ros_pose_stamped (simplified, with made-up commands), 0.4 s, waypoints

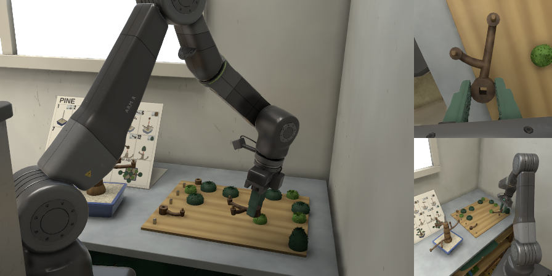R 369 -382 105, 9 18 -98, 89 -45 0, 29. Base. Camera -518 -308 555, 95 5 -29, 6 -100 2
pose: {position: {x: 0.3690, y: -0.3817, z: 0.1052}, orientation: {x: -0.848, y: -0.520, z: -0.085, w: 0.053}}
gripper: {position: 0.0288}
base: {forward: 0.0000, left: 0.0000, turn_left: 0.000}

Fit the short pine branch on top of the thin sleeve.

pose: {position: {x: 0.3989, y: -0.3121, z: 0.1752}, orientation: {x: -0.711, y: -0.694, z: -0.079, w: 0.078}}
gripper: {position: 0.0232}
base: {forward: -0.0001, left: 0.0000, turn_left: 0.000}
